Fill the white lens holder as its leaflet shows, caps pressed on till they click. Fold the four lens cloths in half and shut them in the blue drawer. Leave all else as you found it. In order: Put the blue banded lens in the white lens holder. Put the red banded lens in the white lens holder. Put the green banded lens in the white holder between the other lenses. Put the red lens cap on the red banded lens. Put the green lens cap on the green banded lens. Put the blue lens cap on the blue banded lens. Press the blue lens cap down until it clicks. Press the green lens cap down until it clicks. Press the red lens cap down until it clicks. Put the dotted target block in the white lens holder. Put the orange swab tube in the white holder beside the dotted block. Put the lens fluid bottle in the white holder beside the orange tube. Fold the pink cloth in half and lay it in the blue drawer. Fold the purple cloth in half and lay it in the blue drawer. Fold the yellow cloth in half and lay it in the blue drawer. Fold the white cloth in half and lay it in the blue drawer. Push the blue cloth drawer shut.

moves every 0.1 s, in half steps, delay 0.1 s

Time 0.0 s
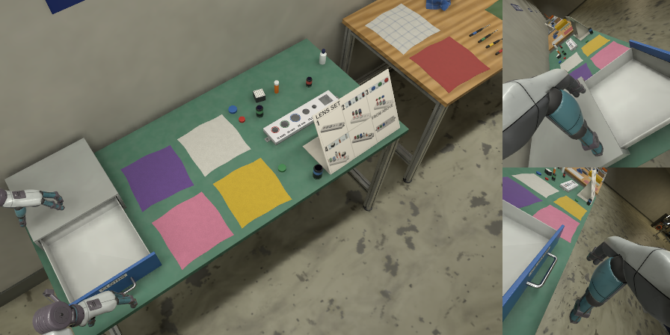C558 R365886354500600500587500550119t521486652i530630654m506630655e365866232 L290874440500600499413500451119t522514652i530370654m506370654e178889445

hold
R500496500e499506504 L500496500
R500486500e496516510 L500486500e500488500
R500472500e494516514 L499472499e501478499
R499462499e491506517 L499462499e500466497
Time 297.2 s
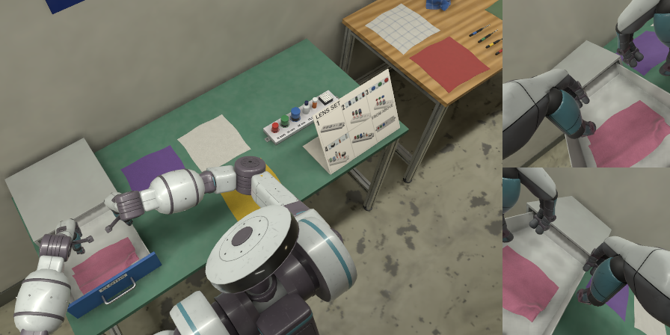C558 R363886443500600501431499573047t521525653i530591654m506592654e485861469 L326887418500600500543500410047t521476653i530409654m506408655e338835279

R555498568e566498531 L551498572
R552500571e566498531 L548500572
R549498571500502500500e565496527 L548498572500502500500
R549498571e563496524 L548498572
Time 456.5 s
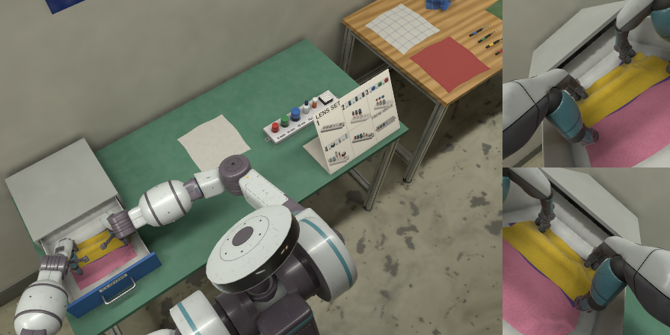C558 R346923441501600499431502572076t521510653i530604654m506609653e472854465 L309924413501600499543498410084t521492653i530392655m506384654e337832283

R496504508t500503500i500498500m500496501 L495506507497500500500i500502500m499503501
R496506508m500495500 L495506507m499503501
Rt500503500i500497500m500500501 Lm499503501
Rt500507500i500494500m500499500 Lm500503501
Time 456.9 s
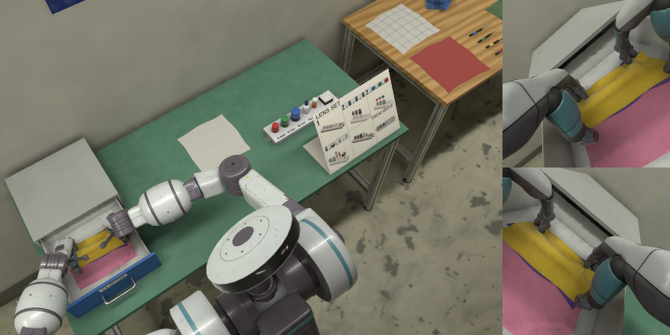C558 R346923442501600499431502572068t521514653i530601654m506603654e472854464 L309924415501600498543498410080t521491653i530393655m506389654e337833285

Rt501511500i500492500m500498501 Li500499500m500503501
R500506503t500509499m500498500 Lm500503501
Rt500505500m500497501 Lm500503501
Ri500497500m500497500 Lm500503501
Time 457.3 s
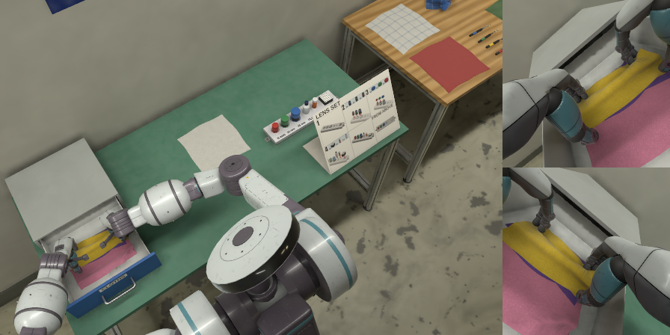C558 R346923443501600499431502572054t522524653i530594655m506601654e472854464 L308924415501600498543498410079t521491653i530393655m506391655e337833285

Rt500499501
Rm500498500
Rm500498501 Lm500502500
hold
R500502500i500499500 L500504500
R500496500m500499500 L500496500
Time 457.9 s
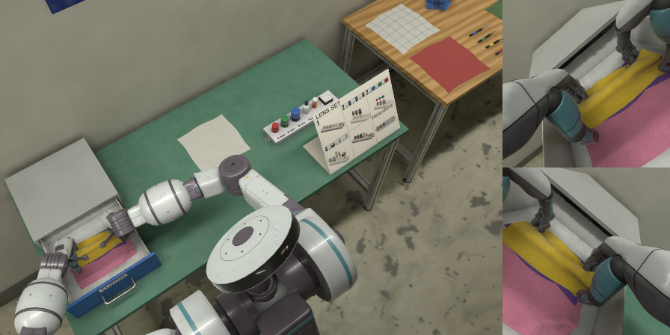C558 R346923443501600499431502573051t521523654i530592655m506597654e472854464 L308924415501600498543498410078t521491653i530393655m506393655e337833285

R500482500 L500482500
R500462500 L500462500
R501446502t500498500i500504500m500498500e499470508 L500446500m500499500
R503438500t500495500i500507500m500502500e499464511 L503440500
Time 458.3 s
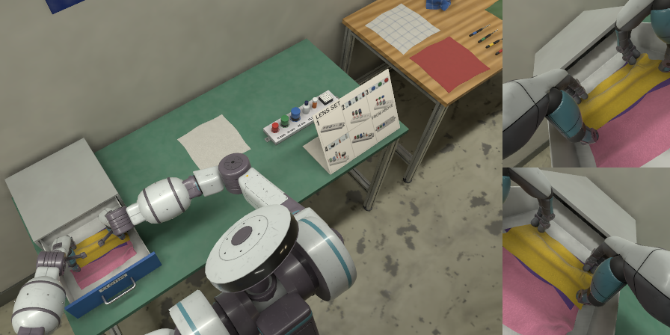C558 R346917443501600498431502573051t521523654i530591655m506597654e472853465 L308919415501600498543497410078t521491653i530393655m506394655e337832284

R504438502t500492500i500509500m500505500e500464513 L505440503
R511442507 L511442507
R517442512 L514440511502498499500
R527440517500500500500 L524442517
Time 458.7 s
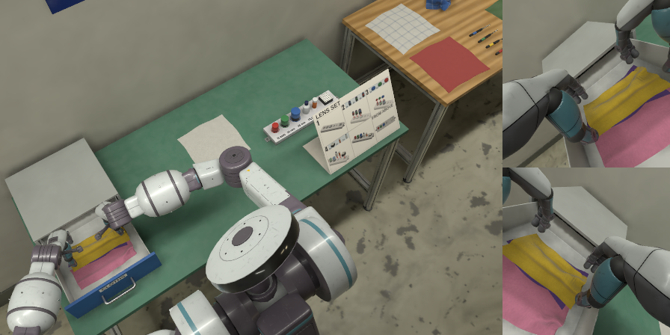C558 R347905443501600498431502572065t521516654i530600655m506601654e473846468 L310906416501600498543498410078t521491653i530393655m506393655e337828282

R535444521 L533442522
R542444523e538468531 L540446527500500500500
R543450527500500500500e541468531 L540450530
R543458527e541476529 L538456528501500502500
